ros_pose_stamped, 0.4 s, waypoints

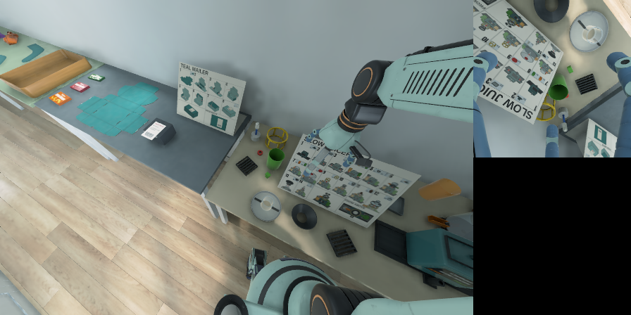R 360 26 1105, 0 0 -100, 6 100 0, 138, tips 0 -77 147, 66 38 147, -66 38 147. Base. Camera 39 226 1528, 52 12 -85, 23 -97 0
pose: {position: {x: 0.3604, y: 0.0258, z: 1.1048}, orientation: {x: -0.031, y: -1.000, z: -0.001, w: 0.001}}
gripper: {position: 0.1376}
thumb: {thumb_x: 0.0000, thumb_y: -0.0768, thumb_z: 0.1468}
index: {index_x: 0.0665, index_y: 0.0385, index_z: 0.1470}
middle: {middle_x: -0.0665, middle_y: 0.0385, middle_z: 0.1470}
base: {forward: 0.0000, left: 0.0000, turn_left: 0.000}

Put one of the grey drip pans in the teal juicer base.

pose: {position: {x: 0.4186, y: -0.0461, z: 1.0892}, orientation: {x: -0.120, y: -0.993, z: 0.000, w: 0.001}}
gripper: {position: 0.1314}
thumb: {thumb_x: 0.0000, thumb_y: -0.0730, thumb_z: 0.1469}
index: {index_x: 0.0651, index_y: 0.0371, index_z: 0.1471}
middle: {middle_x: -0.0643, middle_y: 0.0371, middle_z: 0.1461}
base: {forward: -0.0001, left: 0.0000, turn_left: 0.000}
